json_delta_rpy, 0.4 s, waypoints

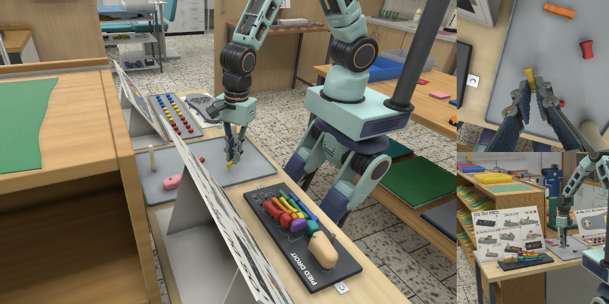R 463 65 916, 0 0 -100, 57 -82 0, 10. Base. Camera 764 697 1389, -34 -76 -55, -92 39 3

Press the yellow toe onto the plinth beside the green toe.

{"arm": {"position": {"x": -26.2, "y": 90.5, "z": 19.0}, "rotation": {"roll": 0.2, "pitch": 0.1, "yaw": 32.6}, "grip": 0.05}, "base": {"forward": 0.1, "left": 0.1, "turn_left": 0.0}}
